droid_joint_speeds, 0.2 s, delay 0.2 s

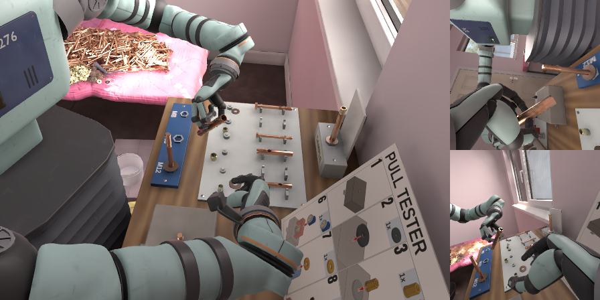R joints 95 23 -105 61 -18 68 121, 436 95 176, -78 27 -57, 33 95 0, 21, tips 13 16 104, 13 62 106, 5 37 62. L joints -6 57 5 123 138 -80 -82, 332 242 148, 45 -46 -76, 39 87 -30, 5, tips 15 -25 90, 16 -49 92, 6 -37 53. Torso joints 261. Base. Camera 576 -256 668, -27 64 -72, 90 43 4

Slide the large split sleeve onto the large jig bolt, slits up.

[0.00, 0.00, 0.00, 0.00, 0.00, 0.00, 0.00, 0.74, 0.000, 0.000, 0.000, 0.000, 0.000, 0.000, 0.000, 0.000, 0.000, -0.34, -0.38, 0.23, 0.27, 0.39, -0.45, -0.90, 1.00, 0.000, 0.000, 0.000, 0.000, 0.000, 0.000, 0.000, 0.000, 0.000, 0.000, 0.000, 0.000, 0.00]
